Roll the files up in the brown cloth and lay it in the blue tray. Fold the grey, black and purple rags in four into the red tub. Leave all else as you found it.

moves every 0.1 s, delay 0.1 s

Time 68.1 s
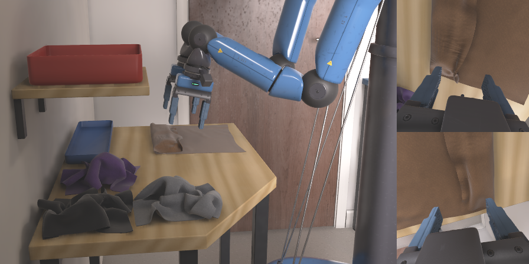C516 R481584618483599498402483487084e559557646 L487585573483599498598517513078e569556556

hold
hold
hold
hold
hold
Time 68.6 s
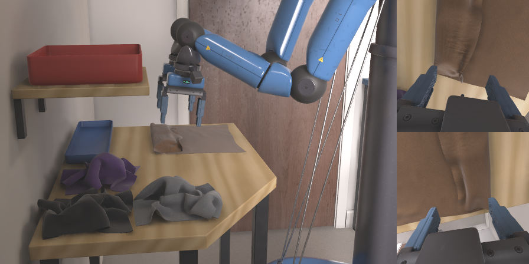C516 R479583617488599498402487487085e555555645 L485584573487599499598513513086e565554557

R498501500 L498501501
L499500501
R500499500
hold
hold
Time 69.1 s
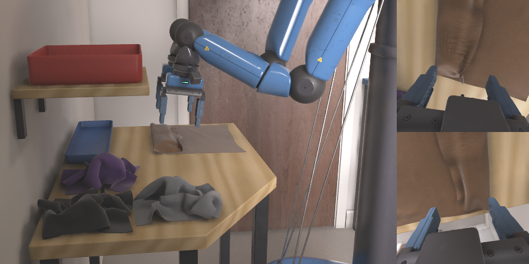C516 R478584617488599498402487487085e555555645 L484584573487599499598513513086e564554557

R497501496500500498500 L496501502501500498500
R493503492499500497500 L492502505502500497500
R489504489498500496500 L487504508503500496500
R487505486497500495500 L483505511504500496500
R486506485496500494500 L482505511505500495500
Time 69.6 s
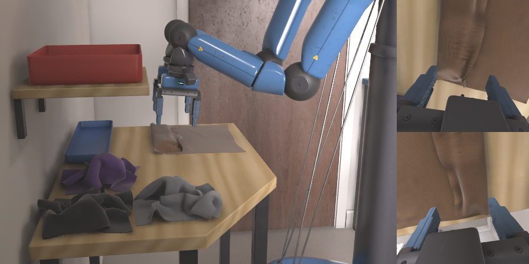C516 R475585614492600496401491487085e550553643 L481585575491600501599508513086e560552558

R487507486497500494500 L484507510505500495500
R491512490498500496500 L488512508503500497500
R495517493498500498500 L493518505502500499500
R498520497 L498520502
R500520499 L500520500
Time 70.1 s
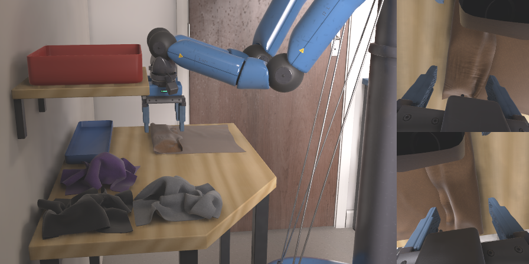C516 R469591608501600492401500488085e542549640 L473591580499600508599500513086e551547559

R500517500 L501517500500500500500
R500512500500499500496 L500512500500500500496
R501506501 L501506500
R502501501
R503499500 L503499501
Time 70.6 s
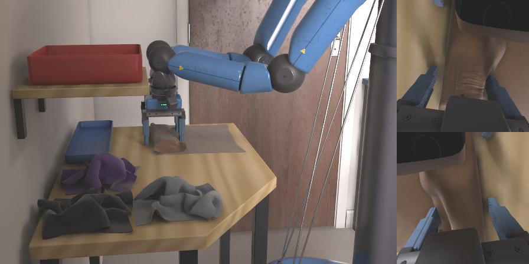C516 R469599608501600491401500487085e543550641 L473599580499600509599500513086e552548559

R503499500 L503499501500500500496
R503500500500500500496 L503500500
R503500500 L502500500500500500496
R502500500500500500496 L502500500
L501499500500500500496
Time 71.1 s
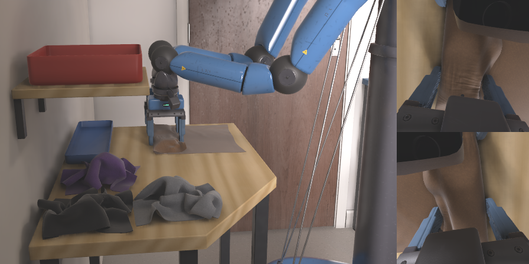C516 R471599608501600491401500487077e544550641 L474599580499600509599500513074e553548559

R501500501500500500496 L501499500
L501499500500500500496
R500499500500500500496 L500500500
L500500500500500500496
R500500500500500500496
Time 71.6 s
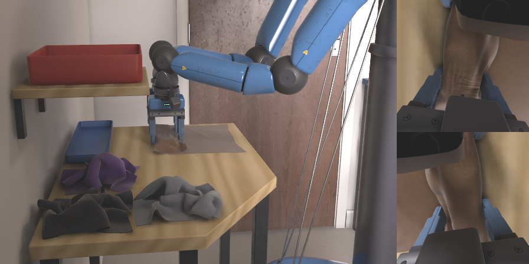C516 R471599608501600491401500487065e544551641 L475599580499600509599500513066e553549559

L500500500500500500496
R500500500500500500496
L500500500500500500496
R500499500500500500496
L500500500500500500496
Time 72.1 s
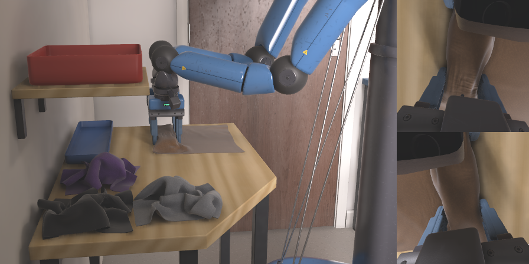C516 R471599608501600491401500487057e544551641 L475599580499600509599500513055e553548559

R500499500500500500496
L500500500500500500496
R500500500500500500496 L500499500500500501496
hold
R501500500500500500496 L501499500500500500496
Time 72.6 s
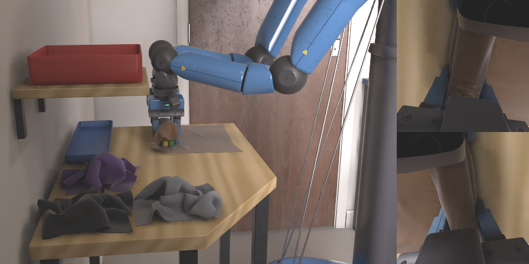C516 R471599608501600491401500487046e544551641 L474599580499600509599500513047e553549558

hold
R500500500500500500496 L500500500500500500496
hold
R500499500500500500496 L500500500500500500496
hold
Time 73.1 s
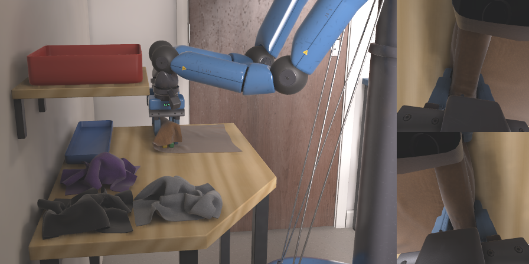C516 R471599608501600491401500487038e544551641 L475599580499600509599500513039e553549558

R500500500500501500496 L500500500500500500496
hold
R500500500500500500496 L500500500500500500496
hold
R500500500500500500496
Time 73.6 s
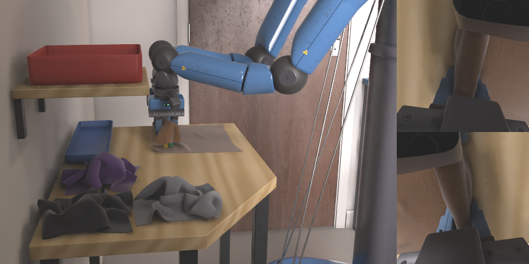C516 R471599608501600491401500488027e544550641 L474599580499600509599500513030e553548558

hold
R500500500500500500496 L501500500500500500496
hold
hold
L501500501500501500500
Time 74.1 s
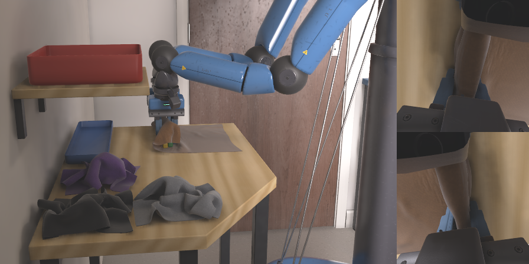C516 R471599608502600491401500486026e544551641 L474599580499600509599500514030e553549558

hold
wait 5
R499500500499501504500 L500500500500500504500
R499499500499501509500 L500499500499500508500
R499497500499501513500 L501498500498501512500
R499497500498501515500 L500497500498501516500
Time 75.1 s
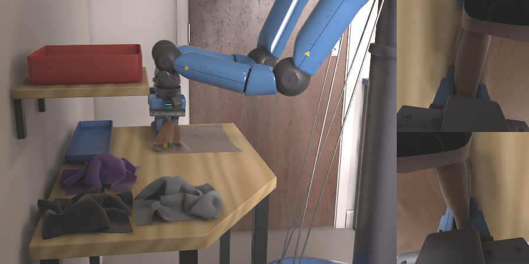C516 R471599608495599490401494487026e548552642 L474599580493599508599506514030e556550558

R499497499498501516500 L500496500498500517500
R499496500498500517496 L500496500498500517500
R499496500497500517500 L500496500498501516496
R500496500497500517500 L500496500498501516500
R500496500498500517500 L500496501498500516500
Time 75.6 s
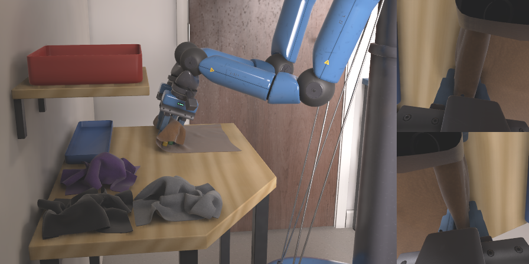C516 R470597608466593487407464488023e563558647 L474597580464593504593536513029e571556556

R499496500498501516500 L500496500498500517500
R499496500498501516500 L500497500498501517500
R500497499498500517500 L500497500498500516500
R499497499498500517500 L500497500497500516500
R499497500498500516500 L500497500497500516500
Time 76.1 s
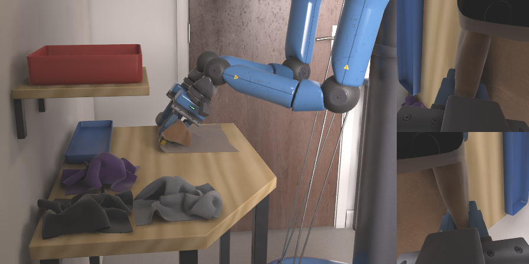C516 R470596608439577484423437490023e577560653 L474596580437577500577563511027e586560553

R500496500497500516500 L500498500498500516496
R500497501497500517500 L500498500498501516500
R499497501498500517500 L500498500497501516500
R499497500498500516500 L500497500497500516500
R500497499498500513500 L500498500498500513500
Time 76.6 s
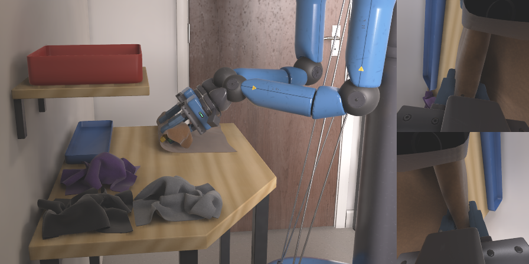C516 R470594608418554481446416493023e588560658 L474594580416554498554584507027e596560549

R500498499498500510500 L500499500499500510500
L500499500499500505500
R500499500
hold
hold
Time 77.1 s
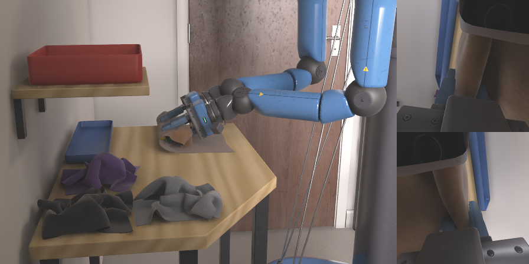C516 R470594608411541480459409495023e590560660 L473593580409540496540591506027e599560548

hold
hold
L501500500
L502500500
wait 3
R499497500500500501516
R499496500
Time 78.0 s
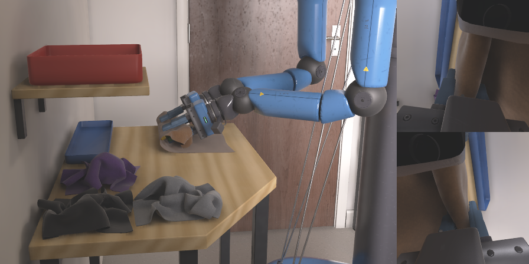C516 R470594608411541480459409495023e590560660 L474593580409540496540591506027e599560548

R499496500
R500497500
R504497500
R510496501500500499504
R517493502 L500498500
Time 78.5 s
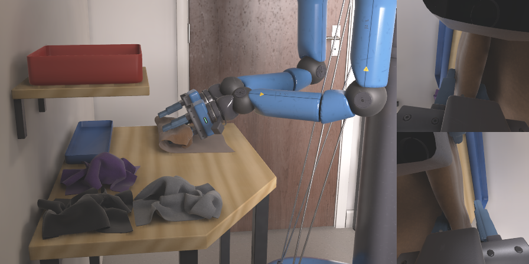C516 R470592608411540480460408495039e591560661 L474594580409541496541591506027e599560548

R521491503500500497512
R520490504501501493500
R518490503502500489512
R512492501502500486500
R506494501502500484511
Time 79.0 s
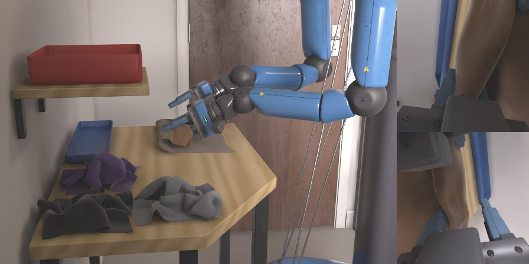C516 R480587609415550480450413494067e597559665 L474593580409541496540591505027e599560548

R502494500502500482500
R501494500502500482503
R499495500502500482500
R495496499503500482504
R493497499503500482500
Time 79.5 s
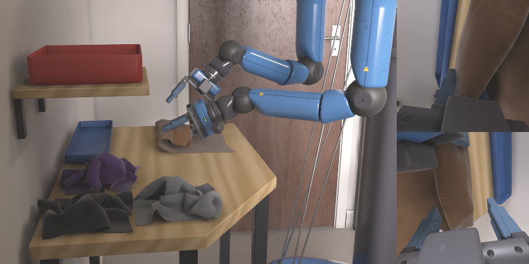C516 R482584609436575483425434491081e586560658 L474593580409541496540591505027e599560548

R493498499502500482503
R493498499502500482500
R494497499502500482500
R495499500503500482500
R496501500503500483500
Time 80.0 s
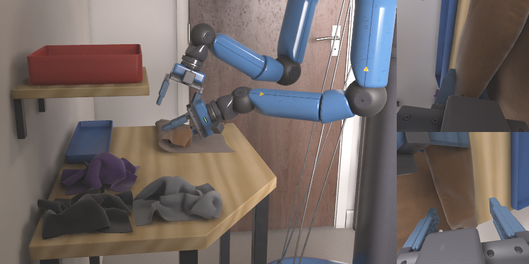C516 R478583609466593486407464488088e565558648 L474593580409541496540591505027e599560548

R496502500502500483500
R496502500502500482500
R496502500502500483500
R496502499502500486500
R498501499501500492500
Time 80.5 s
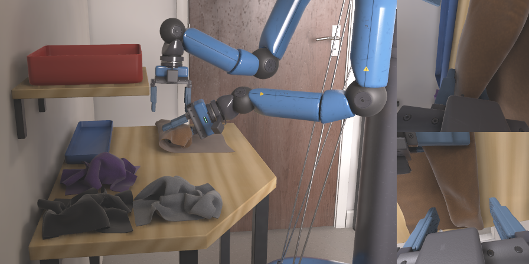C516 R476584609499600491401498487088e547552642 L474593580409541496540591505027e599560548

R499500500
R500500500
hold
hold
hold
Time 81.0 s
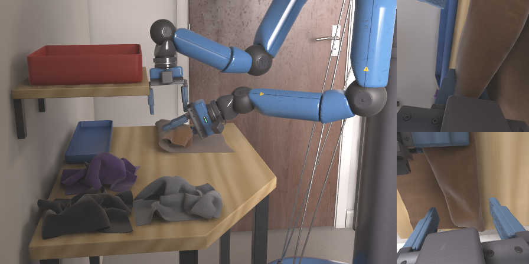C516 R475584608506599491401505487088e543550640 L474593580409541496540591505027e599560548

hold
hold
hold
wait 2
R502504501500500501500
R503509501500500502500
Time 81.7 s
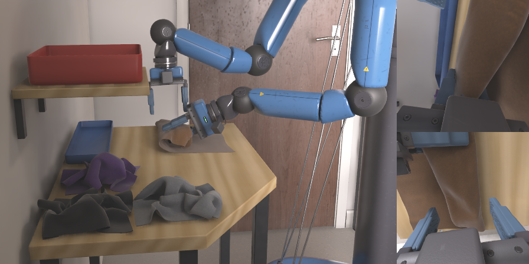C516 R475584608505599491401504487088e543550640 L474593580409541496540591505027e599560548

R503515501500500503500
R502519501500500503500
R502521501
R501521500
R500517500
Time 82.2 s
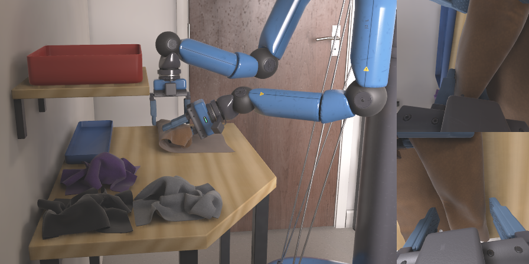C516 R476594609502600492401501487088e548552642 L474593580409541496540591505027e599560548

R500512500500500501497
R499506500
R498502500
R497500500500500500497
R497499500
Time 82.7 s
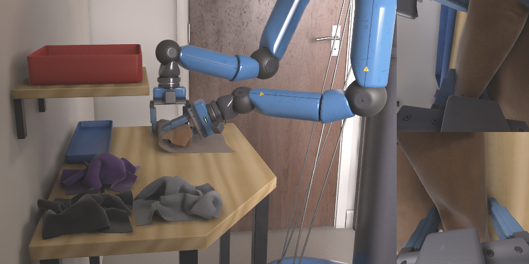C516 R475599609501600492401500487083e549553642 L474593580409541496540591505027e599560548

R496499499500500500497
R496499499
R497499500500500500497
R498500500
R499500500500500500497
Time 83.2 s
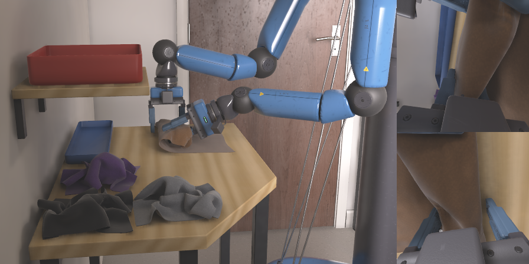C516 R473599608501600492401500487077e547552642 L474593580409541496540591505027e599560548

hold
R500499500500500500497
hold
R500500500500500500497
hold
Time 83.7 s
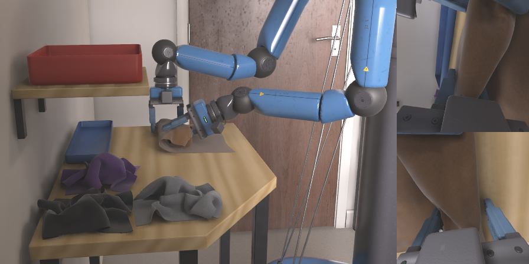C516 R473599608501600492401500487068e546552642 L474593580409541496540591505027e599560548

R500500500500500500497
hold
R500499500500500500497
hold
R501500500500500500497
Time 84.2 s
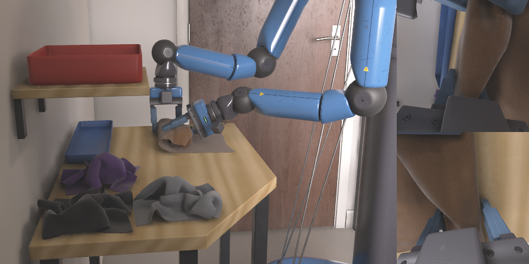C516 R473599608501600492401500487062e546551642 L474593580409541496540591505027e599560548

R501500500
R500500500500500500497
R500499500
R500499500500500500497
hold
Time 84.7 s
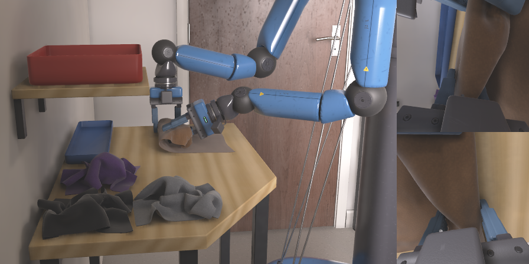C516 R473599608501600492401500487053e546551642 L474593580409541496540591505027e599560548

R500500500500500500497
hold
R501500500500500500497
hold
R500500500500500500497
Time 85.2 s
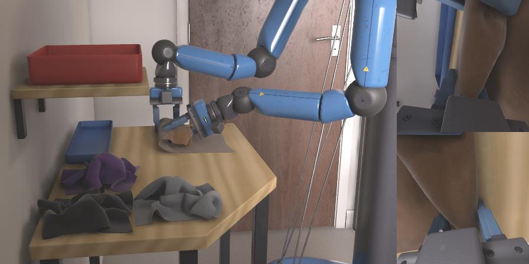C516 R473599608501600492401500487047e546551642 L474593580409541497541591505027e599560548

hold
R500499501500500500497
hold
R501499500500501500497
hold
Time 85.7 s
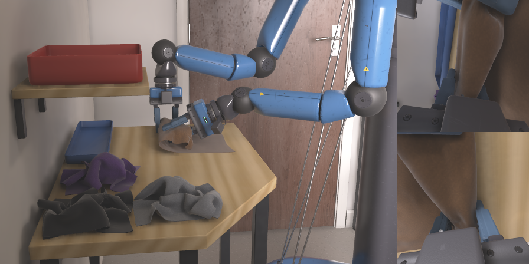C516 R473599609501600492401500487041e546551642 L474593580409541497541591505027e599560548

R500500500500500500497
R500500500
hold
hold
hold
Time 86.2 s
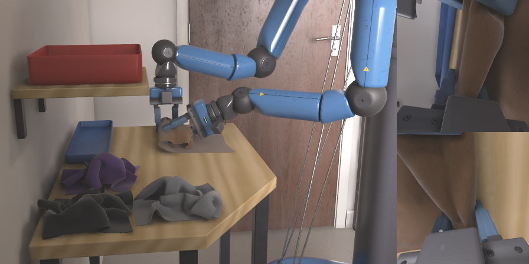C516 R473599608502600491401500487040e546551642 L474593580409541497540591505027e599560548

R500500500500500500497
hold
hold
R500499500500501500497 L501499500501500500516
L500498500
L499496500
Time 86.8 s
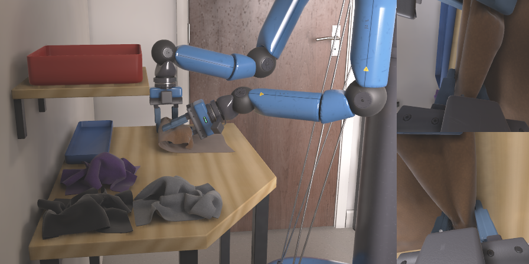C516 R473599608502600491401501487039e546551642 L474593580409541497541591505027e599560548

hold
R501501500500500501497 L501497500
R501500500500500501497 L505497500
L510496501500500500503
R501501500501500499497 L516494502
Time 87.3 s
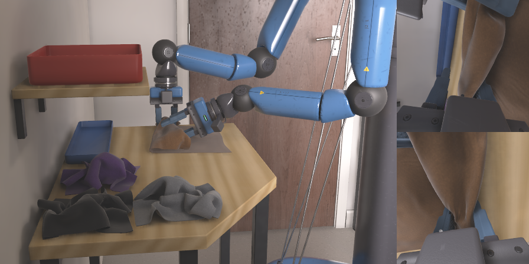C516 R473599608501600491401500487034e546552642 L474592580409541497540591506043e600560548

L519491503500500498511
R500501500500500500497 L519490502501500494500
L518490502501500490510
R501501501500500500497 L512492501501500487500
L506493501502500484510
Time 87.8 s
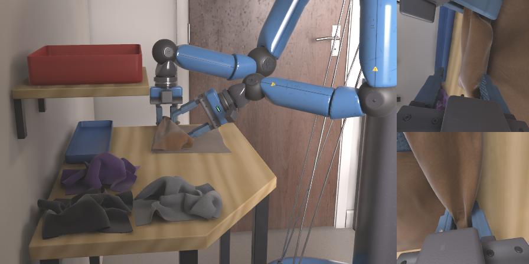C516 R473598608501600492401500487029e546552642 L484587581413549497548587506067e606560544

R500501500500500499497 L503494501503500483500
L502494501502500483504
R500501500500500500497 L499495500502500483500
L496496500502500483503
R500501500500500500497 L494497499502500483500
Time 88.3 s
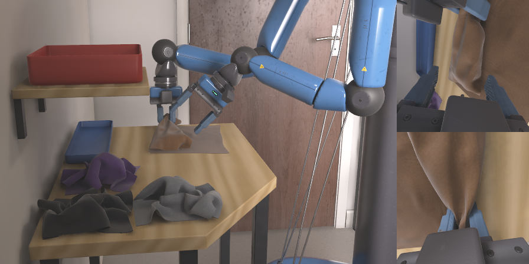C516 R473599608501600492401500487023e546552642 L486584582432573500573568510081e597560549

L493498499502500483503
L493498499502499482500
L493498499502499482500
L494500499502500483500
L495502499502500483504
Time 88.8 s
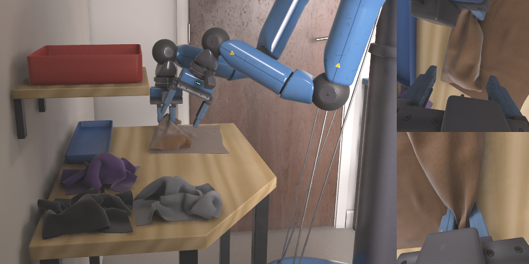C516 R473599608501600492401500487023e546552642 L483583581460592503591539512087e577558556

L495504499502500483500
L495505500502500484500
L497505500502500487500
L498503499502500491500
L499501499501500495500
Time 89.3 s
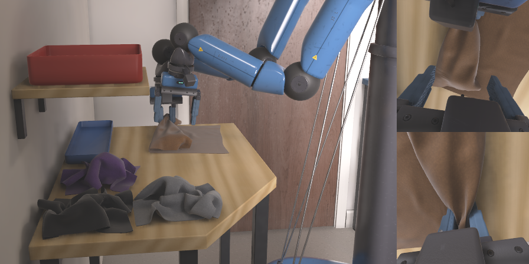C516 R473599608501600492401500487023e546552642 L480585581489599507599510513091e560552558

hold
hold
L500503500500500500497
L499507500500500498500
L498511500500500497500
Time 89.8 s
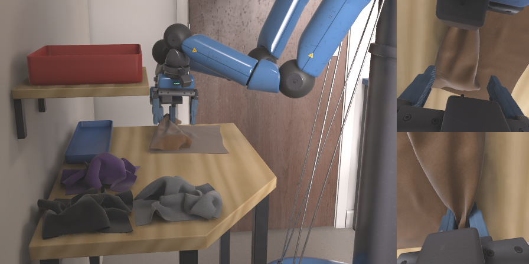C516 R473599608501600492401500487023e546552642 L480586581494599508599505513091e558551558

L497513500500500497500
L498515500501500498497
L499515500
L500515499500500500497
L500515499
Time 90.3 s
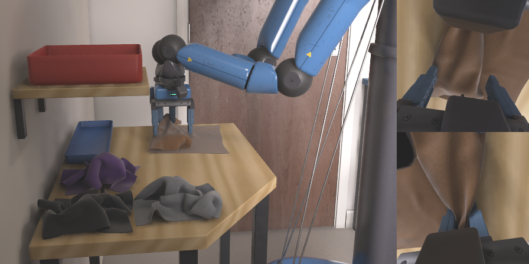C516 R473599608501600492401500487023e546552642 L479593581498600509599500513085e556550558

L502516500500500499497
L504517500499500497500
L502516499499500496497
L501515499
L501515499499500495497
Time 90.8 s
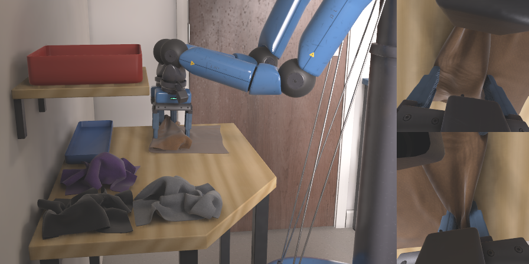C516 R474598609500600491401499487024e546552642 L478595581494599509599505513077e557551558

L500515498
L501515498500500494497
L500515498
L501514498499500494497
L500515498
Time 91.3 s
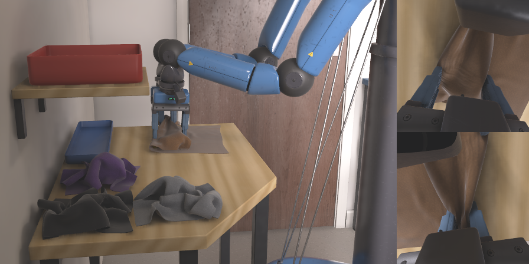C516 R474598609501600491401499487024e546552642 L476595581494599510599505513070e556550558

L502515499499500495497
hold
L503515499499500495497
hold
L504515499500500494497
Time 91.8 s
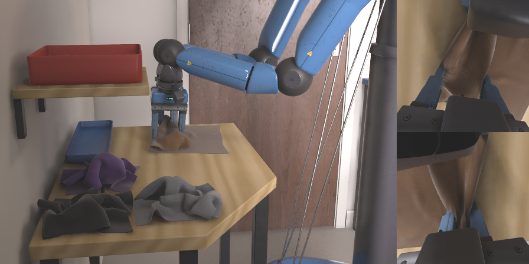C516 R474598609500600492401499487024e547552642 L475595581494599509599505513062e555550558

hold
L505515499499500494497
hold
R498502500500500499507 L505515499499501495497
hold
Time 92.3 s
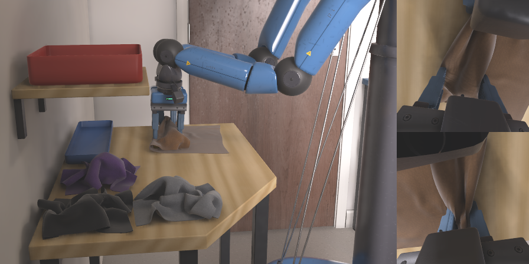C516 R474598609500600492401499488024e546552642 L475595581494599509599505514057e555550558

L506514500500500495497
hold
L506514500500500494497
hold
L506514500499501495497
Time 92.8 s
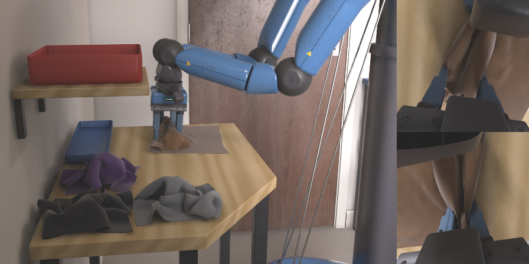C516 R473598609501600492401500487024e546552642 L475595580494599509599505514051e555550558

hold
L506514500500501495497
hold
R498503499 L506514500500501495497
hold
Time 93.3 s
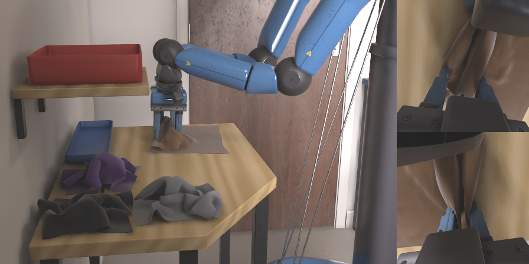C516 R474598609501600492401500487025e546552642 L475595580494599509599505514047e555550558

L506514501499501495497
hold
L506514501500501495497
hold
L506514500500501495497
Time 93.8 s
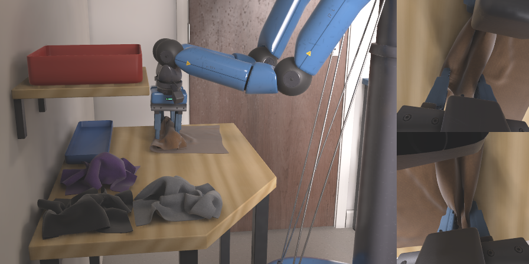C516 R474598609501600492401500487025e546551642 L475595580494599509599505514044e555550558

hold
L505514500499501495497
hold
L505514500500501495497
hold
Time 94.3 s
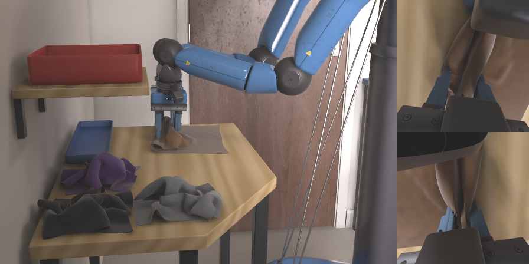C516 R474598609501600491401500487025e546551642 L475595580495600508599504514042e555549558

hold
L505510500
L505504500500501496524
L503500500
L499495500
